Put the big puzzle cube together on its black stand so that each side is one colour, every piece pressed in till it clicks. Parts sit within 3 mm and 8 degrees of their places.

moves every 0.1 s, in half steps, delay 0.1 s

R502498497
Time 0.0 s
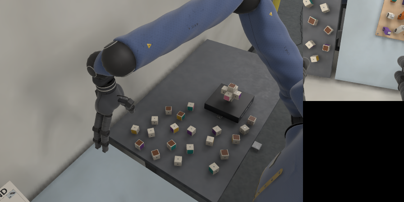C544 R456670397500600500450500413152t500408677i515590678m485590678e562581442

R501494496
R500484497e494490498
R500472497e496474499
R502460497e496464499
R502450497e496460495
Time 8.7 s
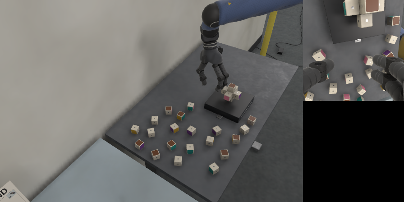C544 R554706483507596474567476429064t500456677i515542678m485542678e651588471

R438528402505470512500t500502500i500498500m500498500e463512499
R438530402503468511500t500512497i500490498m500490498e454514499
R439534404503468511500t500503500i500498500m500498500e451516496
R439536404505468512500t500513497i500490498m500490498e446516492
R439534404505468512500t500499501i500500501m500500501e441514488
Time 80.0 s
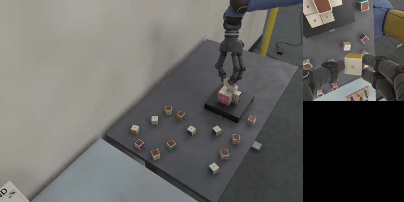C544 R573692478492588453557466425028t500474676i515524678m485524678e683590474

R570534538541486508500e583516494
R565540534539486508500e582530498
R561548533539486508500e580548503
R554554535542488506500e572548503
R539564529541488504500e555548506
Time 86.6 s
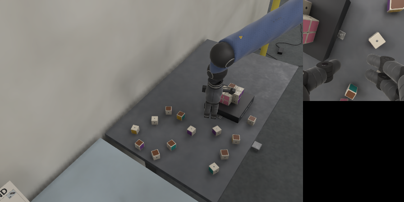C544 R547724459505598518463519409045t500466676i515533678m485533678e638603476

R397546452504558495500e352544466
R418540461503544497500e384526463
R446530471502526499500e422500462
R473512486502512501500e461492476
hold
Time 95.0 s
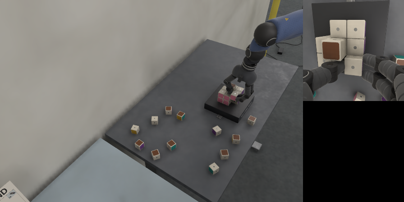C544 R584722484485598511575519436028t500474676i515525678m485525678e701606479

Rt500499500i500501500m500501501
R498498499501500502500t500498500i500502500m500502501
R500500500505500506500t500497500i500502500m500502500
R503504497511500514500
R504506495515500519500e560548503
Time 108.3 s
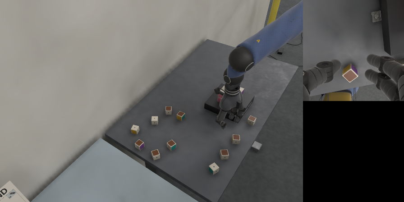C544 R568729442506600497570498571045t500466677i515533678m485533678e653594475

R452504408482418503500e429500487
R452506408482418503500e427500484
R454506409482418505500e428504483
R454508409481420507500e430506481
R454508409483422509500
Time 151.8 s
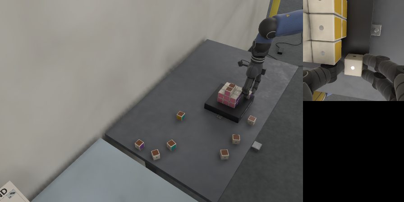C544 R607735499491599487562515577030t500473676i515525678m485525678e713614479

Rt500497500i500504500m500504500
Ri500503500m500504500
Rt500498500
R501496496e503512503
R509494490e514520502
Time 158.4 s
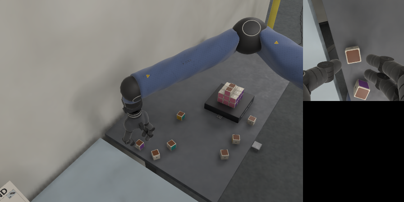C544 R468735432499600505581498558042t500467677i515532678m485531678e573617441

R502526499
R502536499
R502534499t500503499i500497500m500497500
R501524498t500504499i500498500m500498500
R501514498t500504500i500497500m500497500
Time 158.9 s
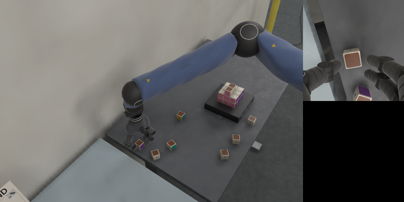C544 R468742432499600504581498558041t500467677i515531678m485531678e572621442

R501508496t500510500i500490500m500495500
Rt500504500i500495500
R501500498t500505500i500495500m500495500
Rt500499500i500501500m500495500
Rm500495500
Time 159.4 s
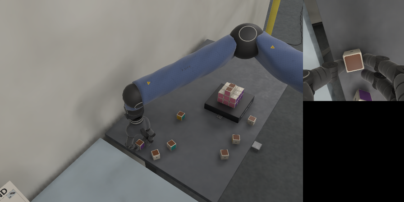C544 R468745432499600505581498558027t500475677i515525678m485525678e572622442

Rt500503499i500497499m500499499
Rt500508497i500493498m500498498
Rt500511497i500491498m500496498
hold
Ri500490498
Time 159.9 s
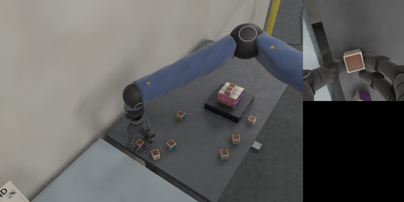C544 R468745432499600505581498558021t500478676i515525678m485519676e572623443

R499498496i500489497m500498500
Ri500488497
hold
hold
R502488499
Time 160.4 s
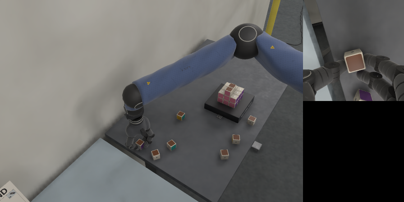C544 R468745432499600505581498558020t500479676i515525679m485516676e572623442

R510472501
R533450510
R555436519500502500500
R579434528
R594442535
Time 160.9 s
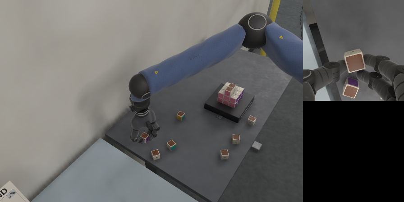C544 R477734435499600505582498558020t500478676i515525679m485516676e579616447

R602448537501500498500
R604452537e589458545
R606458538
R606460538
R606462538501500496500
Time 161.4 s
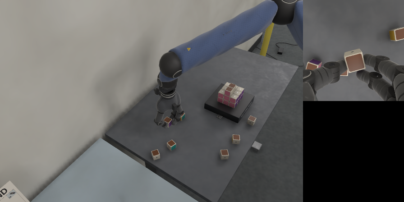C544 R505722446498600506582498558020t500478676i515525679m485516676e605603462

R607464541
R607468541
R609470541e602480529
R609472541501502496500i500487496m500499500
R608472543
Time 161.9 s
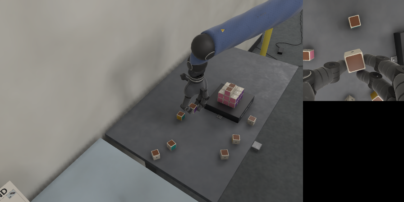C544 R534713458499600507582497557020t500478676i515525679m485516676e634596472

R608476543
R608480543e608498516
R608482545e608498509
R607484547501502496500e608502508
R607490547e607512507
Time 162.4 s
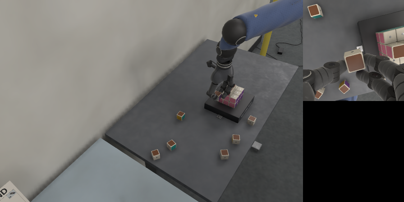C544 R564708470500600507582496557019t500478676i515525679m485515676e665594476

R605498548e604512502
R598512550502500499500e590496492
R584524546e571500492
R554530535
R529530523
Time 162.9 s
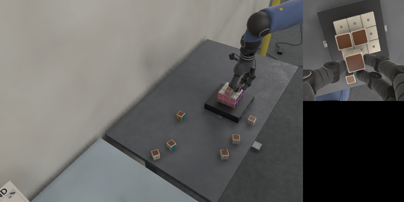C544 R590712485500600508582495556019t500478676i515525679m485515676e694596476

R509516511
hold
R499496496
hold
R501498498501500498500
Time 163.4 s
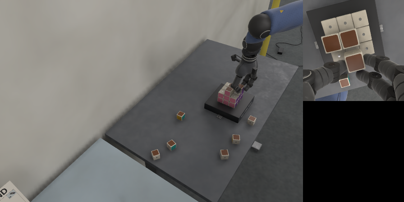C544 R592715487501600508582495556019t500478676i515525679m485515676e695598477

R496506501
R493516502500502500500
R493516502
R496512501
hold
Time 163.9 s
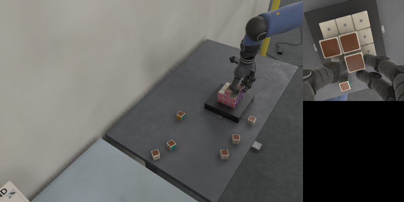C544 R591719488502600508583494556019t500478676i515525679m485515676e692599478

R501500496t500505499i500490497
R501502496t500502500i500497499
Rt500499500i500501500m500501500
Rt500498500i500502500m500502500
Rt500496500i500503500m500504500
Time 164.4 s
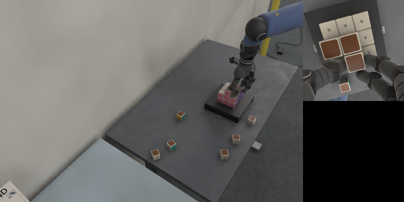C544 R591719488501600508583494556021t500477676i515526679m485516676e692600478

Rt500496500i500504500m500505500
Rt500494500i500505500m500510501
Ri500501500m500509502
Rm500507501
Rm500504501
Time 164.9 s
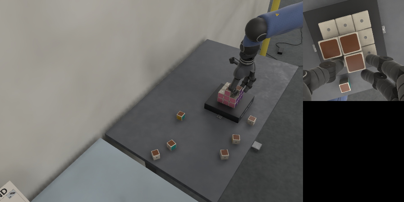C544 R591719488502600508583494556036t500470676i515530679m485527677e692600478

Rt500499500
R499492498
R499486498
R501478498m500501500
R501470498
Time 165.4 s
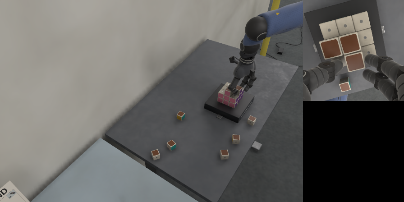C544 R591718488502600508583494556037t500469676i515530679m485528678e692599478

R501466498e507486492
R503468503
R522478523
R540492541
R532502533
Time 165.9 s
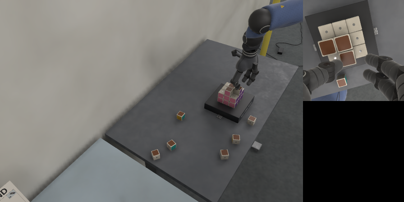C544 R594711492502600508583494556038t500469676i515530679m485529678e696597476

R510504509
R497508497
R495512496
R499516498
R500520500
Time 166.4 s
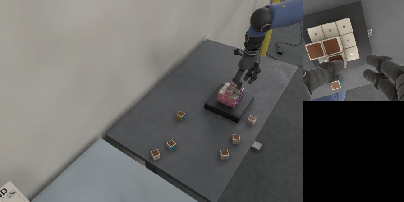C544 R596713494501600508583495556034t500473675i515530679m485529678e699599476

Rt500496502
R502516501t500495503
R502516501t500494503
Rt500493504
Rt500490504i500502499m500502500
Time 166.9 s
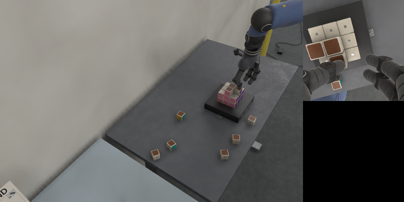C544 R596713494500600507583496556034t500473674i515530679m485529678e700600477

R502508501t500489504e492496500
R499498496t500488504e492490498
R492486479505510497500t500488504e488488498
R481476452502524499500t500489503e484486497
R471480424499542502500t500497500e475490501
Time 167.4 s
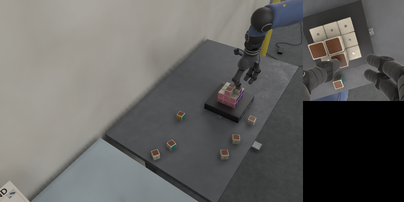C544 R595712492501600507586496551047t500462679i515532678m485531678e699598476

R463494407499558504500t500505498e469496505
R460510402498566506500t500507497e462504509
R460522404496570505500e457512512
R461528407494570505500t500503499e454516513
R462534405494568505500e450520514
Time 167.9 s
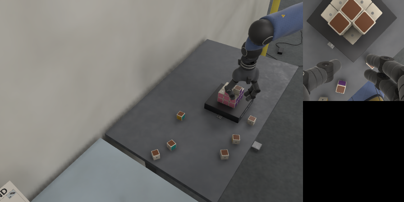C544 R585713468500600506600500496042t500467676i515532678m485531678e689596477

R461536407494568505500e447524515
R461538407494570505500e443526516
R461538407494570505500e440526513
R463540407494568505500e438528513
R463540409494568505500e434532511
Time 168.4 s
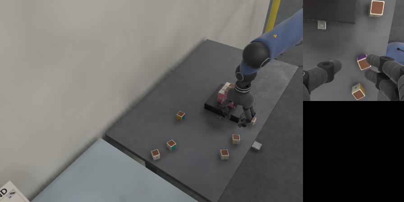C544 R574725440498600502572502431041t500467676i515532678m485531678e667602480

R461538407493570502500e425530507
R460536404493568502500e420532503
R463530414493558502500e427530499
R474520434495540503500
R485510460498522501500
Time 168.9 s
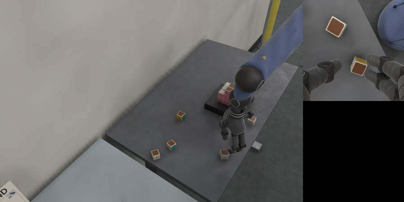C544 R565734419497600499527499404041t500467676i515532678m485531678e649607480

R495502482
hold
hold
R499498498
hold
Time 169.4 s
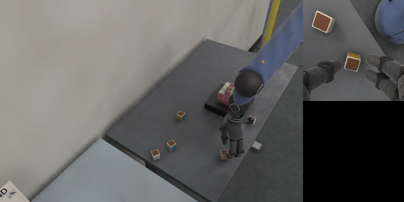C544 R563735416497600498522499402041t500467676i515532678m485531678e644608480

hold
R499498498
hold
R499498498
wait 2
R501512496
R503528497500498500500
R502536499
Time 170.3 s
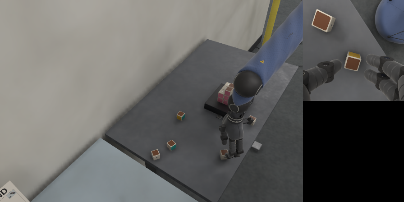C544 R563737415497600498522499402041t500467676i515532678m485531678e643611480

R501534498t500503500i500497500m500497500
R499524498t500502500i500499500m500498500
R499514498t500502500i500498500m500497500
R501506498t500504500i500490500m500491500
R501502498t500504500m500496500e507502504
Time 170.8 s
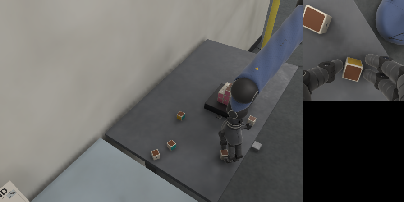C544 R563744416497600498523498403038t500470676i515530678m485529678e641615481

R501500498t500504500i500496500m500496500e506498502
Rt500504500i500496500m500496500
Rt500504500
R499498498t500501500i500499500m500499500
Rt500504498i500497499m500497498
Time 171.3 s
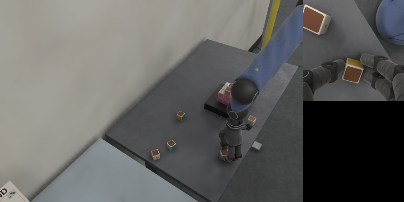C544 R564745416497600498523498403025t500474677i515521678m485523678e641615481

Rt500508497i500495498m500494497
Rm500493497
R501484498t500508498i500496499m500491498
R503466503500496500500
R507438519500490500500i500498500
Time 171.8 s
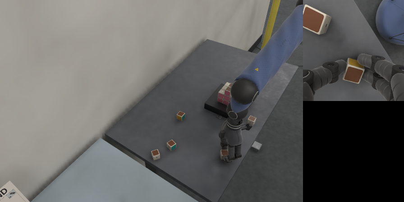C544 R563743416497600498523499403020t500477676i515516676m485524678e643613481

R514418538500482500500i500498500m500489497e568452495
R521412561500476500500t500507498e589450495
R527416577501472498500e597462498
R531428593501470498500e597472496
R533438600501470498500e593482497
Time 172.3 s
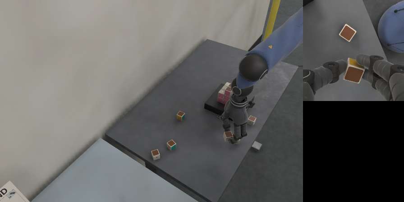C544 R568724429497600497540499408019t500477676i515513676m485524678e661603480

R533446604501470498500e585486496
R535452607502470499500e575490493
R536458609502470499500e567494493
R536464611502470499500e556498494
R537470613502470499500e545498495
